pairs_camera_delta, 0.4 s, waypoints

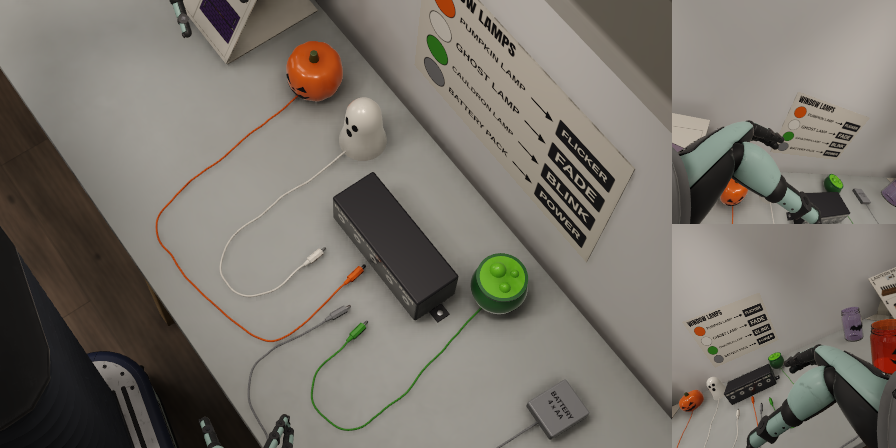R -114 250 1398, -3 -65 76, 100 0 4, 81, tips 13 -10 103, 18 89 104, 3 90 105. L -166 -290 1529, 59 81 7, -75 57 -33, 81, tips 13 10 103, 18 -89 104, 3 -89 105. Base. Camera 1641, -1 -41 -91

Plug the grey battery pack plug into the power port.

R: position x=-2 y=-2 z=+0 | L: position x=-3 y=-2 z=+0 | base forward=+4 left=-6 turn_left=-1.5
